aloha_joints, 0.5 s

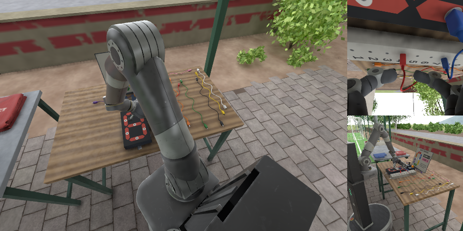R joints 9 28 15 122 -77 75 41, 468 -148 889, -14 -67 -73, 97 -24 3, 29, tips 0 -27 158, 30 124 158, 0 26 160, -30 120 161. Torso joints 698. Base. Head -41 53. Camera -4 109 1559, 46 -39 -80, -65 -76 0
[0.153, 0.494, 0.270, 2.126, -1.346, 1.303, 0.719, 0.19, 0.000, -0.027, 0.158, 0.030, 0.124, 0.158, 0.000, 0.026, 0.160, -0.030, 0.120, 0.161, 0.698, 0.000, 0.000, 0.000, -0.707, 0.923]

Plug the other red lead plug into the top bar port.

[0.447, 0.414, 0.279, 1.795, -0.931, 1.403, 0.408, 0.16, 0.000, -0.025, 0.158, 0.030, 0.125, 0.157, 0.000, 0.023, 0.160, -0.030, 0.122, 0.159, 0.698, 0.000, 0.000, 0.000, -0.706, 0.923]
